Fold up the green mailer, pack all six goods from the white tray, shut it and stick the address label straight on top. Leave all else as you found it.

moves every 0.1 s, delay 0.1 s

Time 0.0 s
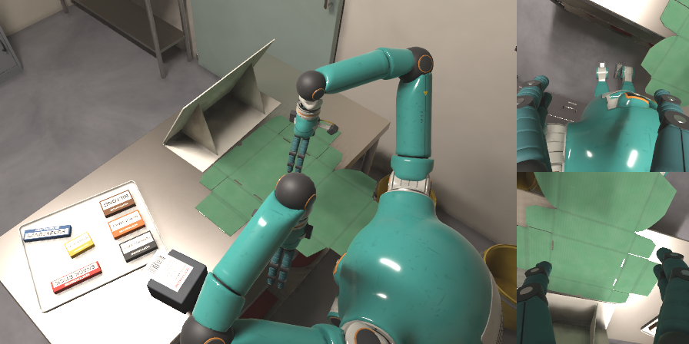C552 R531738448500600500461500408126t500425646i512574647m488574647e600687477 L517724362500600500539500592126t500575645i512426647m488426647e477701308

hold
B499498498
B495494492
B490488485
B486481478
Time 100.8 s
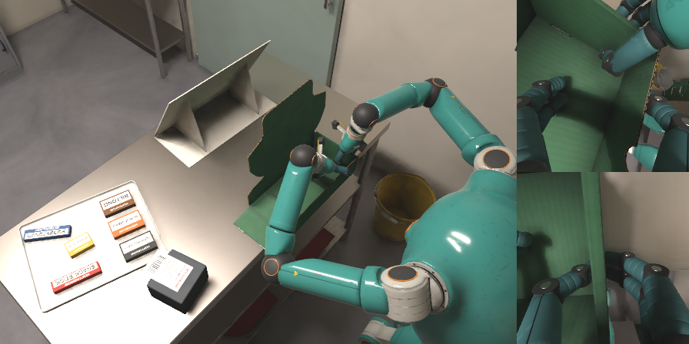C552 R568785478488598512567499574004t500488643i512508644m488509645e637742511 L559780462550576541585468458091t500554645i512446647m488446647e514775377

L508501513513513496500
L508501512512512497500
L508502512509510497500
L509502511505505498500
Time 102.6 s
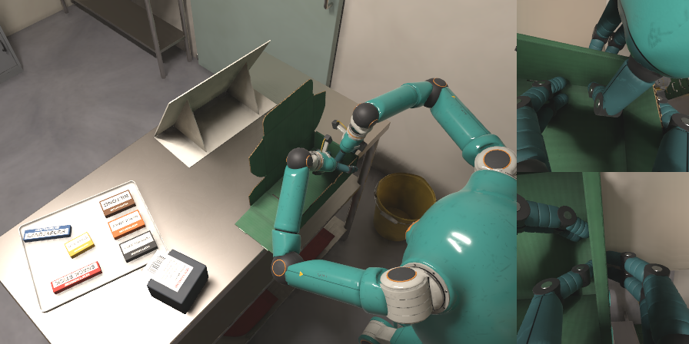C552 R568784478488598512566499575006t500488644i512511645m488511645e637742511 L565782471562563546572477434090t500555645i512447647m488448646e520782380

R500491501500500502500t500499500i500500499m500500499 Li500497500
R501486503500502503500t500493501i500506500m500507500 Lm500495500
R501483504500503503500t500483501i500519500m500520500 Lt500499500
R501482504500503503500t500478502i500525502m500525501 Li500496500
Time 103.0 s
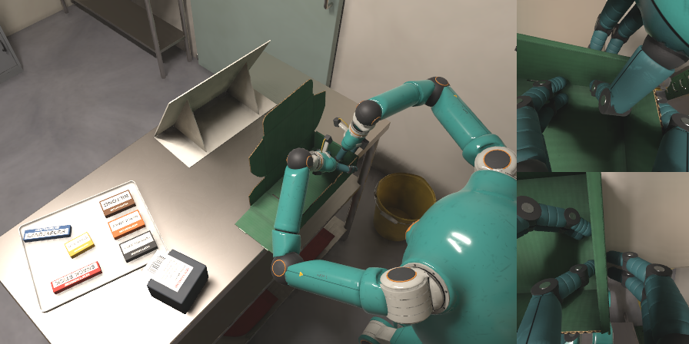C552 R569780478484598512567501574014t500484644i512514645m488515645e639740512 L565782471562563546572477434090t500554645i512447647m488448647e520782380

R499484505500502503500t500483501i500519501m500518501
R498486507500501505500i500510501 Lm500494501
R496489510498493510500t500496500
R495493512496485516500 Lt500500501
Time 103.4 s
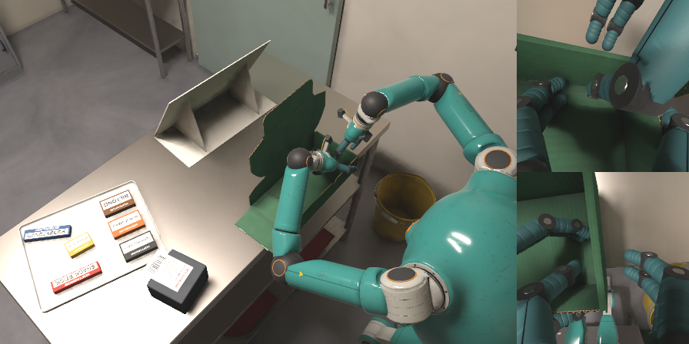C552 R568773480477597512567506574054t500464645i512535646m488536647e644738513 L565782471562563546572477434090t500554645i512446647m488447647e520782380

R493497515495481519500 Lm500494500
R491498517495479520500e545509504
R490499517494479520500 Li500499499
R490499516494479520500 Lm500494500
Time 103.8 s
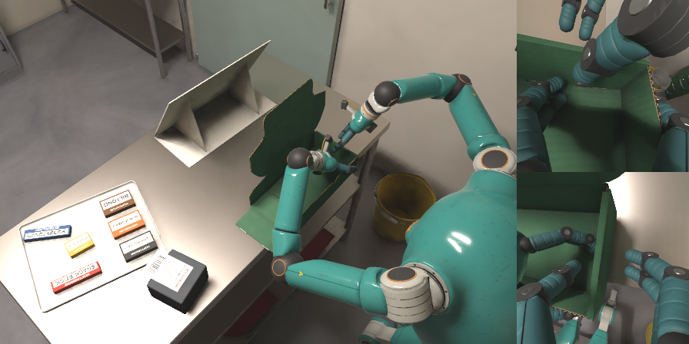C552 R564770485451587495539527588055t500463645i512536647m488536647e662742515 L566782472562563546572478434092t500555646i512444647m488447647e520781380

R490500516495479520500 Lt500500499
R488501517494480520500 Li500501500
R484504518489483520500 L501512501493501500500m500493499
R480507519485486520500 L501511501491501502500
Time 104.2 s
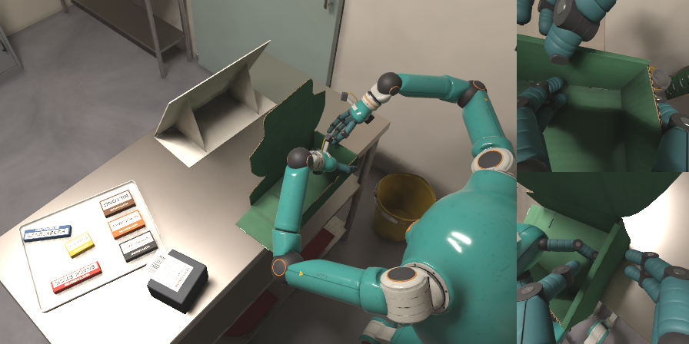C552 R559770491433567469501542591055t500463645i512536647m488536647e670752514 L566782472562563546572478434092t500555645i512444646m488447647e520781381

R478510519483487519500 L502511501490500503500i500502500
R478510516483486517500 L502512501489500503500i500502501
R483508508487481511500 L502512501489500502500i500503501
R489506501494476506500 L501512501490500502500
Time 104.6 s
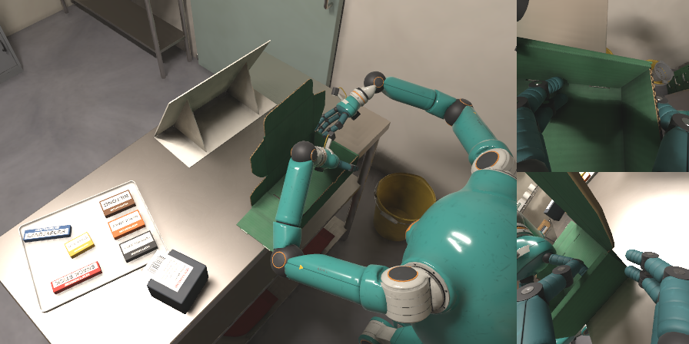C552 R550772498429537440469560574055t500463645i512536647m488536647e658770510 L566782472557571540573477436092t500555645i512444645m488447646e519776385

R492503497498473503500 L502512501490501503500i500503502
R495503495499472502500 L502512501490501502500i500503502m500492500
R498503494499477502500 L502512501491500501500
R502503493500484502500 L502512501492500500500
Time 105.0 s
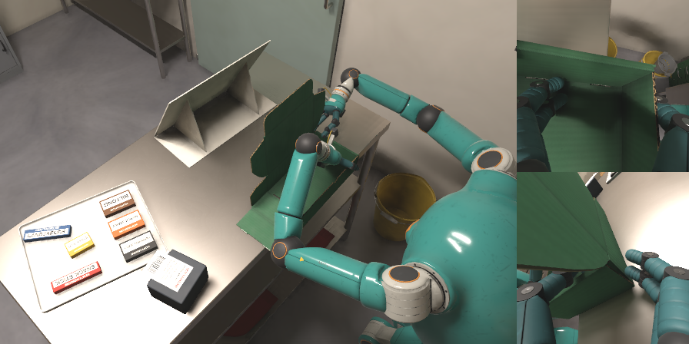C552 R548773495456531416440560553056t500463645i512536647m488536647e635767506 L566782473552578535575477438091t500555645i512445646m488447646e520771389

R506504493502491504500 Li500503501
R507506492503497505500m500497500 L502512500495501498500i500503501
R506510494504500507500m500494500
R505512496505501509500m500492500 Lt500500501m500491500
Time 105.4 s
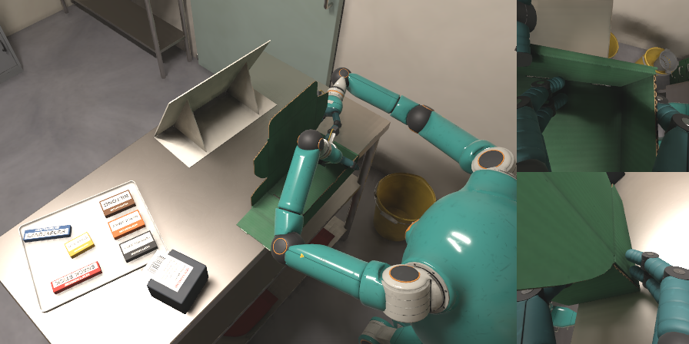C552 R550773493463531413430553549058t500463645i512536647m488542646e636768506 L566782473551579534576477439091t500555645i512446646m488447646e520771389

R504515497505502509500t500503500i500498500m500497501 Li500504501
R505518497505501509500t500508499i500495499m500495500
R505518499504500506500t500513499i500492499m500492500
Rt500516497i500491498m500488499
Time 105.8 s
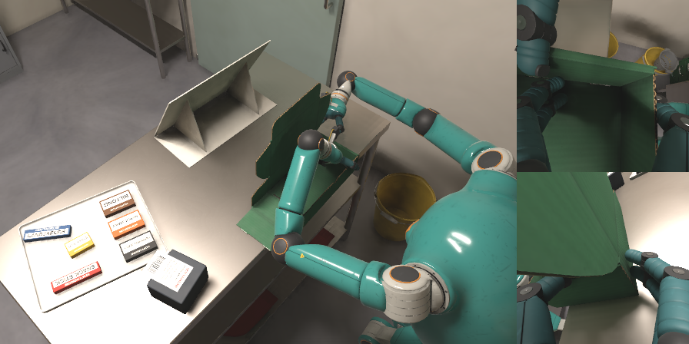C552 R550773491456530415425540553058t500462645i512534646m488542647e641771506 L566782472551579533576478438092t500555646i512445647m488446646e520771390

R504519501t500514498i500492499m500489499 Li500505501
Rt500512498i500494499m500490499
Rt500510499i500496500m500492500 Li500506501
R504518503502500499500t500507500i500497500m500494500
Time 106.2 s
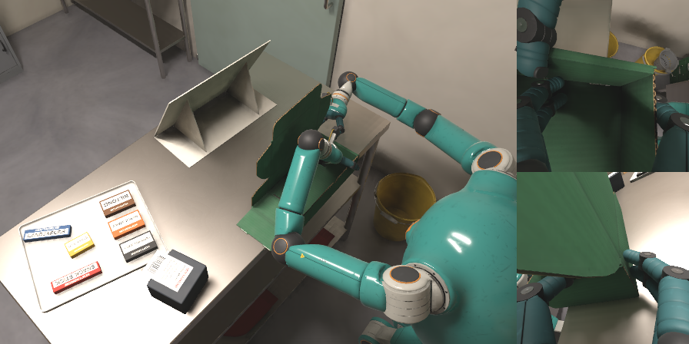C552 R550773491456529415425540553056t500464645i512532646m488542647e641772506 L566782472551579533575478438093t500555646i512445647m488446646e520771390

R504513514499502492500t500506500i500498500m500495500 Li500503500m500496500
R505507525496505484500 L501511500t500496500m500502501
R509500529496506481500 L499505498t500493500i500505500m500506501
R513495524498504483500t500513498i500498500m500495500 L497496494t500500499i500501500m500500501
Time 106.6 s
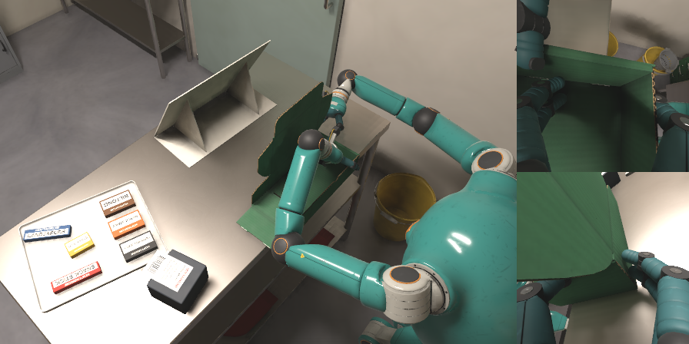C552 R551774496457533416435554554057t500461646i512531646m488539647e639767508 L566782472551580533575478438090t500553646i512446647m488446646e520770390

R519493505503499490500t500499500i500505501m500498500 L494473488
R525494488508495496500i500505500e525492509 L489452480i500501500m500501500
R522495486509495499500e524495507 L487458479499499499500i500499500m500500499
R511498493t500497500 L491481489
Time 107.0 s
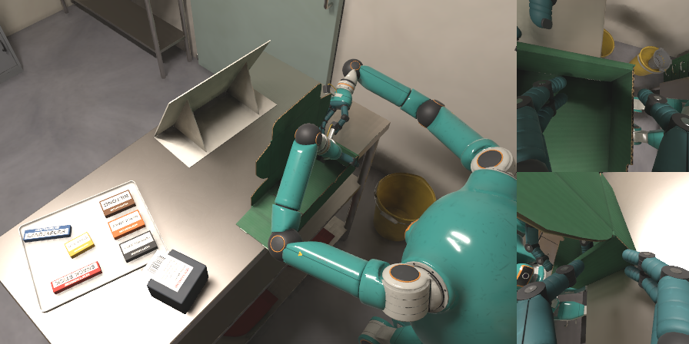C552 R560772497464543417442559556053t500465646i512534647m488536647e647763511 L563768466552580531575474439090t500554645i512448647m488447647e516763388

Li500499500
Ri500501500
hold
L500499499
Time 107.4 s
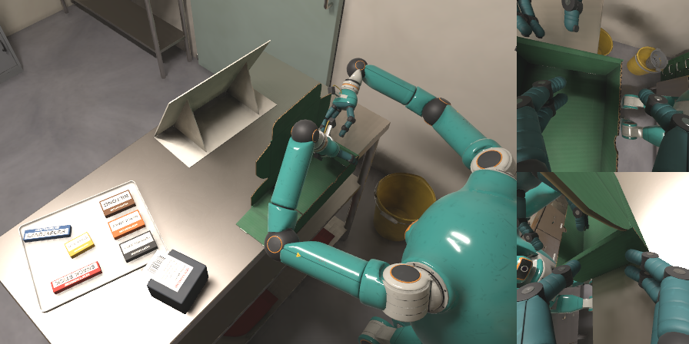C552 R562772497465545418441557557056t500463646i512536646m488536647e647763511 L561766465552580531575474440090t500554645i512447647m488447646e515763388

R506498496503499500500 L494491493502499500500
R513494490506497501500 L485481485504498501500
R513493489507497502500 L480481479503497501500
R507494493507498503500 L479489478502497500500
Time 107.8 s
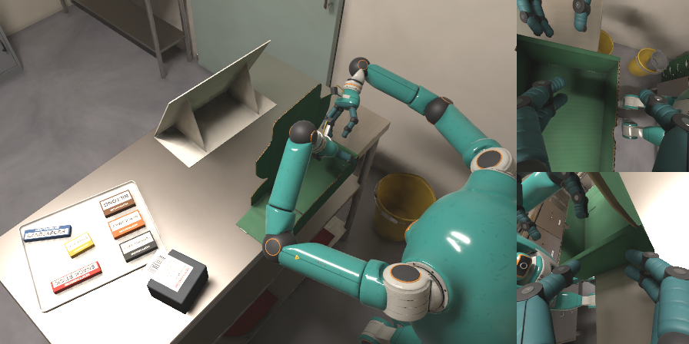C552 R565770494467550420439553559056t500463646i512536646m488536647e652762512 L557760461551579535577477440090t500554645i512447647m488447646e512761383

R502496496507499504500 L478496478501496499500
R501496496507499504500 L477498478501496499500
R501495496507499504500 L477497478501497500500
R501494496507499504500 L478497479500497500500
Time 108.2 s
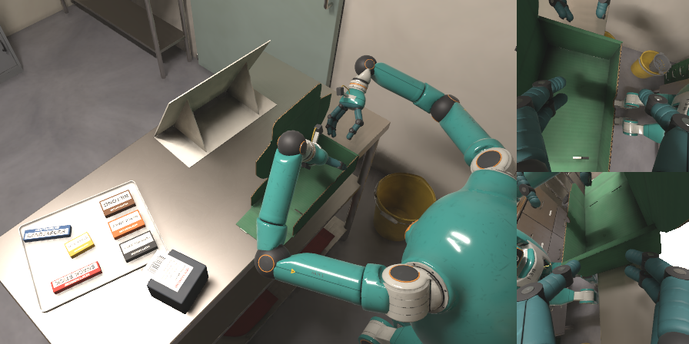C552 R567768492465556425435543563056t500463646i512536646m488536647e654760513 L548758451549578539580477444090t500554645i512447647m488447646e507762371

R501495496507499504500 L478497479500496499500
R501495496507499504500 L478497479501496499500
R501495496507499504500 L478497479501496499500
R501495496506499504500 L478496478501496500500
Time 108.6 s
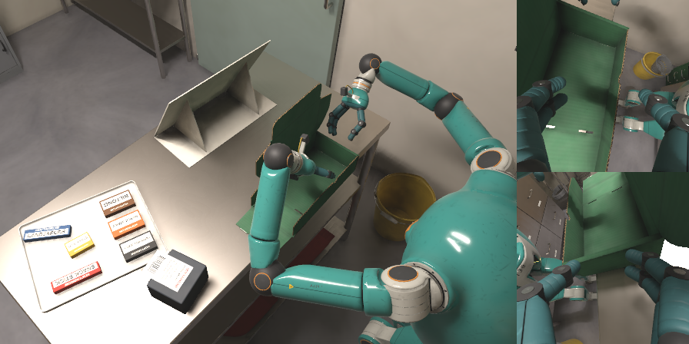C552 R567766490462562431432532566056t500463646i512536646m488536647e657758513 L538756442548577543583477449090t500554645i512447647m488447646e505762361

R501495496506499504500 L478496478501497500500
R501495496507499504500 L478497479500497499500
R501495495507499504500 L478498480500496499500
R500496495507499504500 L477498480501496500500e497492470
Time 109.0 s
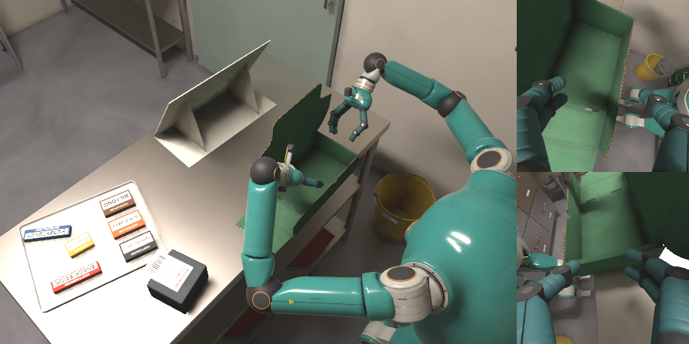C552 R567764488459566437429521568056t500463646i512536646m488536647e658757514 L529755433546576546585477453090t500554645i512447647m488447646e503762350

R500497495507499504500 L476498479501496500500e498490468
R499496495507499504500 L476497479501496499500e500493473
R491496484509499501500 L470501483502496498500
R480497469512497498500 L460507486502496496500
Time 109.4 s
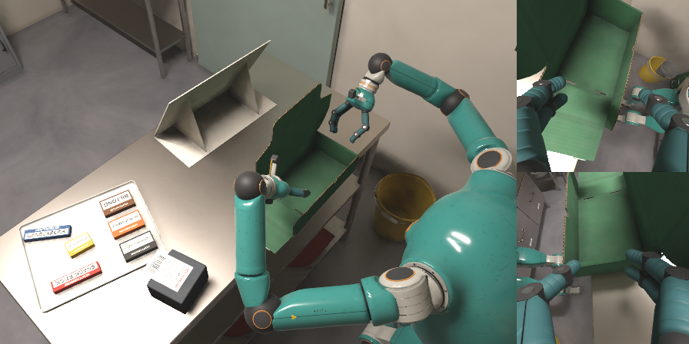C552 R567762486456570444428509569056t500463646i512536646m488536647e658755514 L518754424544574551588477458090t500554645i512447647m488447646e503760338

R475498465511497496500 L461509491502496495500
R477500470509498496500 L470509497502497495500
R481502475507498496500 L477509501501498496500
R481502475506498496500 L478509502501498497500
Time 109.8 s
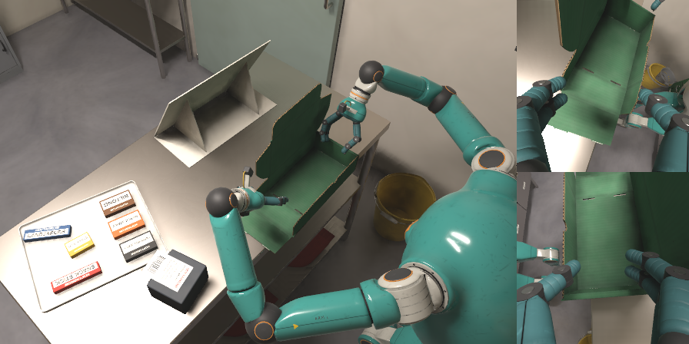C552 R557762472462580454425503567056t500463646i512536646m488536647e642751512 L503757421547569555588472461090t500554645i512447647m488447646e504762336

R477508471508498496500 L473514504502497496500
R472518465509498495500 L467521508502496494500
R478526473507498496500 L473524510501497495500
R491529488 L486522511501498497500
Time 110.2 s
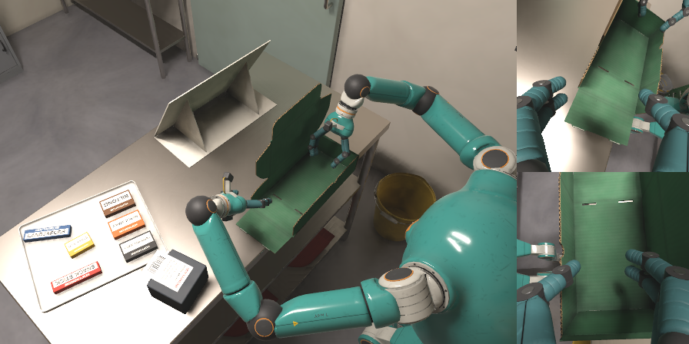C552 R547767459470588463423501564056t500463646i512536646m488536647e627750507 L491764423550564559587466464090t500554645i512447647m488447646e504764340

R500530499e505513501 L495519512501498498500
R502531500 L498518512
R500522500 L498513508500499499500
hold
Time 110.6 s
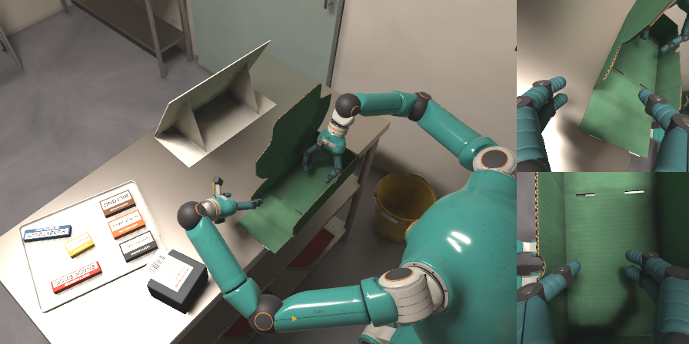C552 R546780458470588464423500564056t500463646i512536646m488536647e629755507 L489772428551562560586463465090t500554645i512447647m488447646e505768343

R500501500
hold
hold
hold
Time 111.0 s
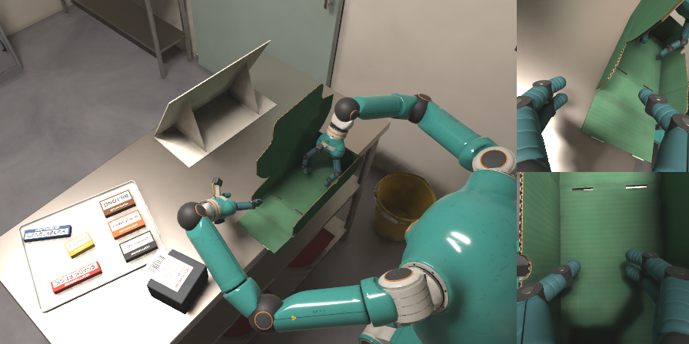C552 R546781458470588464423500564056t500463646i512536646m488536647e629755507 L488773429550562560586463466090t500554645i512447647m488447646e505768343

hold
R501499500
hold
R501500499
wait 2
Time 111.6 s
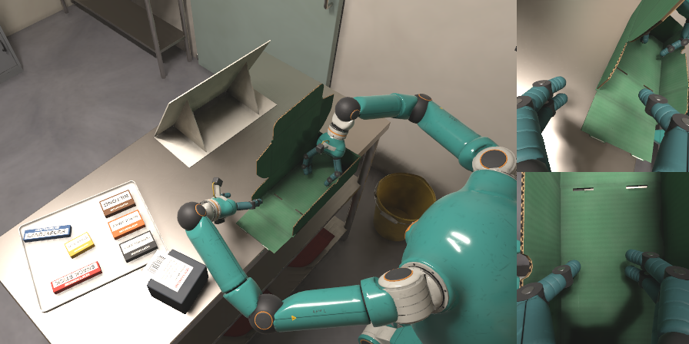C552 R547781458470588464423500564056t500463646i512536646m488536647e629755507 L488773429550562560586463466090t500554645i512447647m488447646e505768343

hold
R500506500
R500511500
R500514500
R500513500
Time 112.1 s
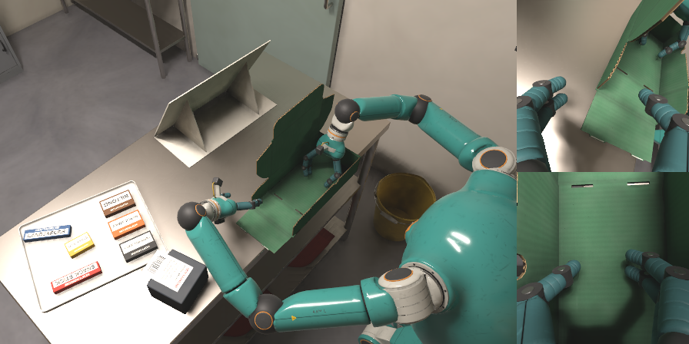C552 R547784458470588464423500564056t500463646i512536646m488536647e630757507 L488773429550562560586463466090t500554645i512447647m488447646e505768343

R501511500
hold
Rm500501502
hold
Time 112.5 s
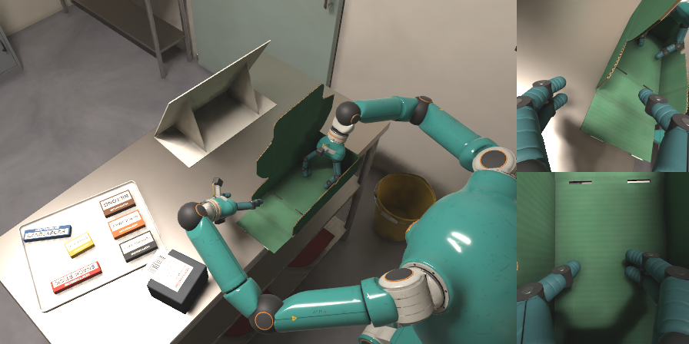C552 R546784458468588465423497564055t500463646i512536646m488535645e630758507 L489773429550562561586463466090t500554645i512447647m488447646e505768343

hold
R501511500m500502503
R501512500
R501513500
Rm500503503
hold
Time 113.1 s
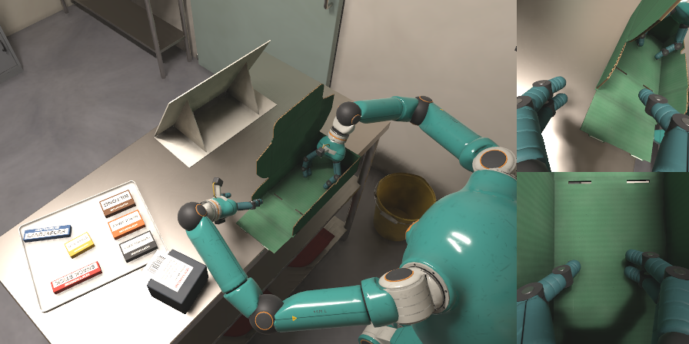C552 R546784458467588465423496564055t500463646i512536646m488534645e630758507 L489772429550562561586463466090t500554645i512447647m488447646e505768343

R501514500m500504503
Rm500504504
R502514500498500496500m500505504
L498501501
Rm500506503
Rm500506503 L501502504
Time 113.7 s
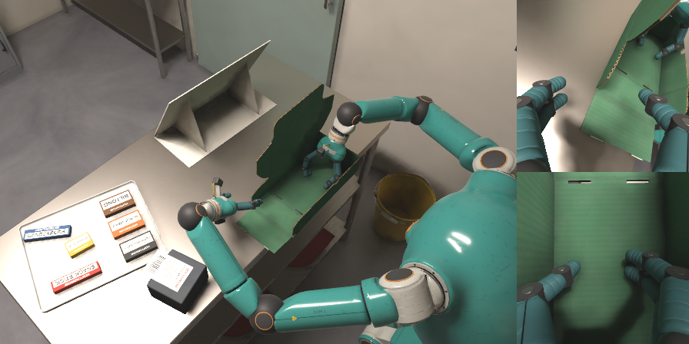C552 R546784458467588466423496564055t500463646i512536646m488534646e631758507 L488772429550562561586463466090t500554645i512447647m488447646e505768343

L513508518500502500500
Rm500507503 L527514530500504500500
R501514500 L534512527
L533506515
